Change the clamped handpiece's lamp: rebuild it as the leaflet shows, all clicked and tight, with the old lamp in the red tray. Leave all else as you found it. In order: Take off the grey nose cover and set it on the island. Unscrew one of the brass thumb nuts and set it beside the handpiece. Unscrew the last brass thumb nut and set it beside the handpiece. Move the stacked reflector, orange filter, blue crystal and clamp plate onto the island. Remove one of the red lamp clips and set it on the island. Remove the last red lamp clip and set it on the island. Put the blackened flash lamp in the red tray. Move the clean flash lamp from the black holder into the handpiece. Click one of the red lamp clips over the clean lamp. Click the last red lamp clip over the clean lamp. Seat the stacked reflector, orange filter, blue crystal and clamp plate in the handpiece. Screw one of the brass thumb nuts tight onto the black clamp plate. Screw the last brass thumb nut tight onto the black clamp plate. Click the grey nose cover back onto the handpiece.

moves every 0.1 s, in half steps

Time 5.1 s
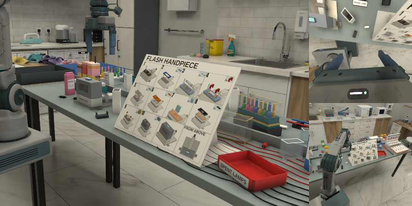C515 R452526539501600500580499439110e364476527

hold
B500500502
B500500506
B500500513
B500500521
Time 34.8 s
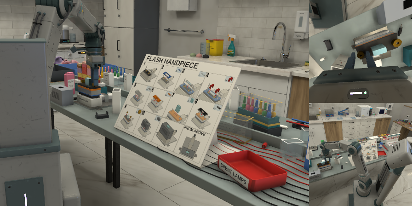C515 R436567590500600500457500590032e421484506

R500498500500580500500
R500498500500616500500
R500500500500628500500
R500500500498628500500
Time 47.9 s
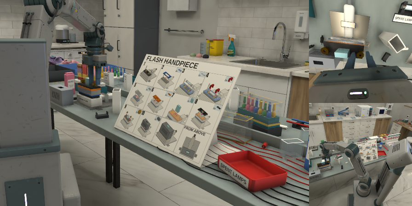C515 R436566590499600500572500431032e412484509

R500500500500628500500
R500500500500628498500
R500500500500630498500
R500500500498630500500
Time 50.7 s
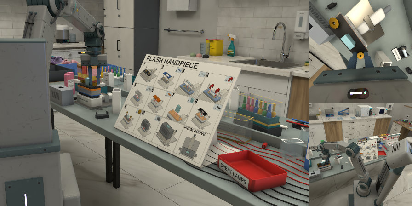C515 R436566590501600500599500517022e414483508

R500498498500370502500
R500498498500372502500
R500498498500372502500e522500493
R502498498500372500500
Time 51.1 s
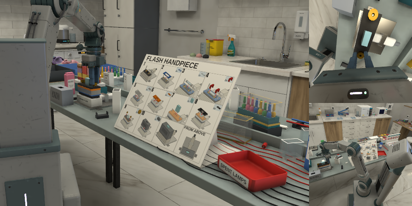C515 R436566590500600500548500588022e418483507

R502498498500370500500
R502498498500370500500
R502498498500394500500
R502498498500442500500
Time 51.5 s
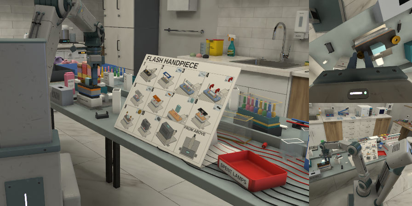C515 R436566590501600500461500592022e421483506

R502498498500480500500
hold
hold
R502498498500498500500
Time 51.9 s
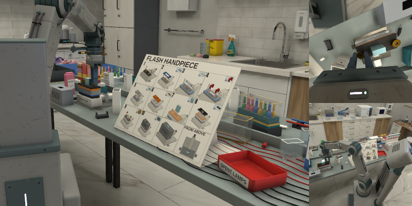C515 R436566590500600500457500590022e421483506

R502498498500462500500
R502498500500418500500
R502498500500392500500
R502498500500390500500
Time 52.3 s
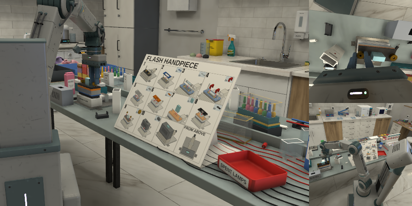C515 R436566590500600501416500554022e423484506

R500494500500424500500
R500490500
R500488500500494500500
R500488500
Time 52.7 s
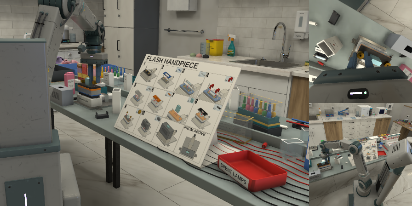C515 R436564590500600500405500532022e424484505

R500490500
R500494498
hold
hold
hold
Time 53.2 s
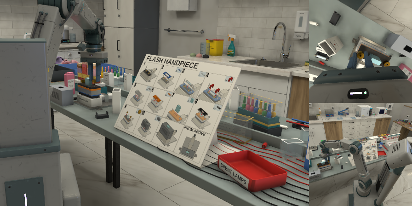C515 R436563590500600500405500532022e424483505

R500484502500532500500
R502468502500564500500
R506454506500592500500
R514452512500606500500
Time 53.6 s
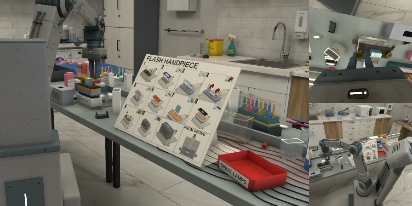C515 R437559590500600500418500557022e422483505

R531458525500614500500
R545468537498616500500
R555484544498616500500
R559498548500616500500
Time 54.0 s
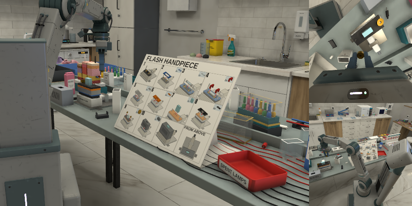C515 R445551597500600500493500600022e423486512

R555516544500616498500
R549536541500612498500
R533564527500592500500
R518588515500568500500
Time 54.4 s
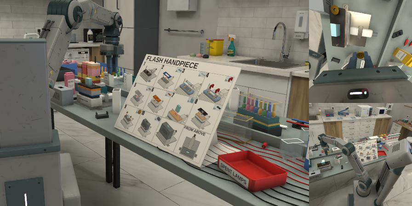C515 R455558605500600500563500577022e426493522

R508606506500538500500
R500612502
R500602498
R500584498
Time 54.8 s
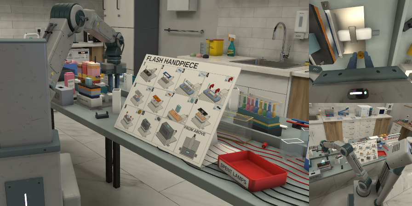C515 R455579606500600499575500566022e426496526

R500564500
R500548500
R500524500
hold
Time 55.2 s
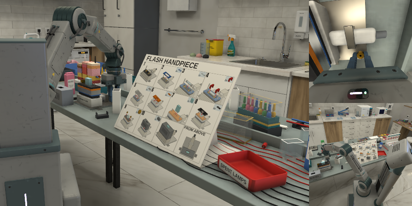C515 R455590606500600500575500566022e427498529

R500500500500502500500
hold
hold
R500502500500500500512
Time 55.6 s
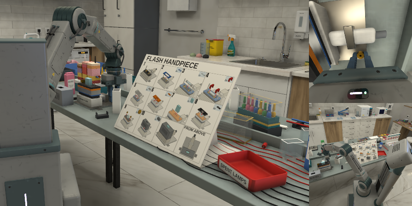C515 R455590606500600500576500565022e427498529

hold
hold
hold
R500484500
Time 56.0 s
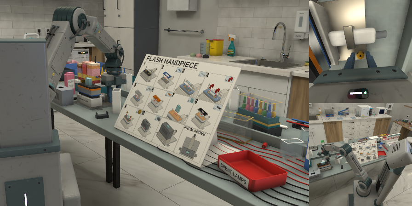C515 R455590606500600500576500565034e427499529

R500456500
R500422500
R500394498
R500378500500508500500
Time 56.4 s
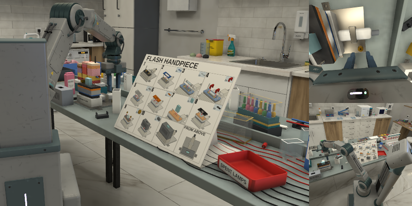C515 R456573606500600500576500565034e426496525

R498380500500524500500
R486400502500554500500
R472428503498588500500
R456456505498612500500
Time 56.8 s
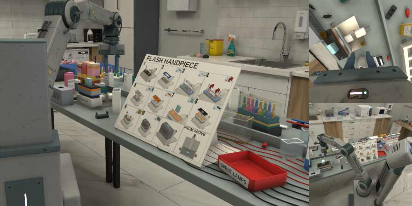C515 R452554606500600500597500526034e423493523

R446476508498620500500
R438490510500620500500
R436496510500620500500
R436500508498620500500
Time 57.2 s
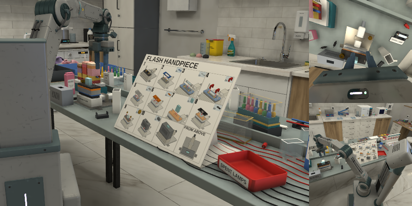C515 R441552608500600500589500454034e415492524

R438500508498622500500
R442502508498622498500
R446502508500622498500
R450504507500620500500
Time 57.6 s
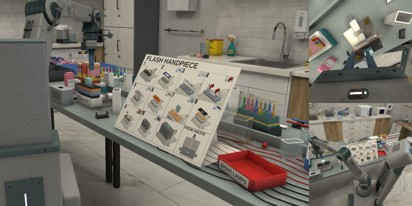C515 R428552609500600500515500401034e406492524

R454506507500620500500
R462510505500620500500
R468514505500622500500
R476518503500622500500
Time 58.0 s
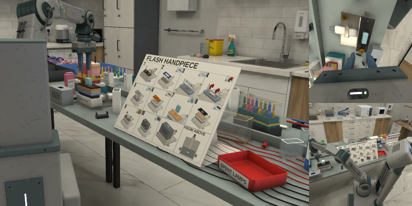C515 R421554611500600501436500423034e399493525

R484522502498620500500
R490522502498620500500
R496518500500620500500
R498512500500596498500
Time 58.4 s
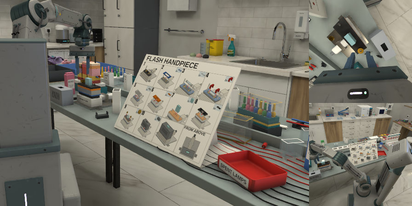C515 R419559611500600501400500495034e393495526

R500506500500552498500
hold
hold
hold
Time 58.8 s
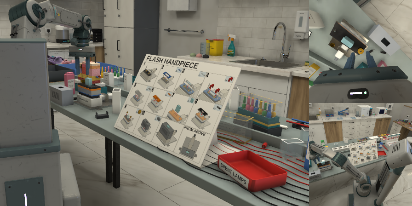C515 R419559611501600500400501509034e392496527

R500518500
R500536500
R498544500
R498534500500500502478
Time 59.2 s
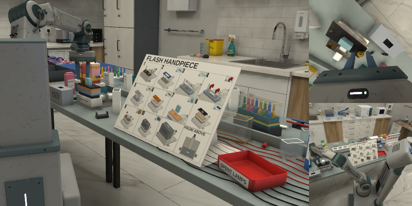C515 R419565611501600500400500508028e391496527

R500520498
hold
R502510498498500500500
R500510500498492500500
R500510500498450500500
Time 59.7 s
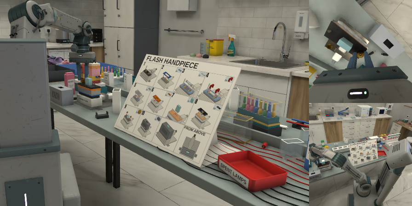C515 R419566611500600501400500507022e391496527

R500510500498402500500
R502510500500376500500
R502510500500370502500
R502510500500370502500
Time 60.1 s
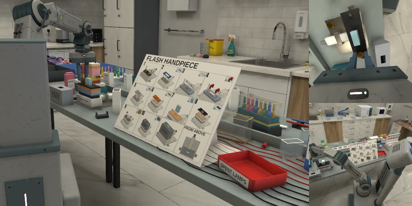C515 R419566611500600501422500437022e396495526

R502510500500370500500
R502508500500370500500
R502508500500368500500
R502508500500368500500
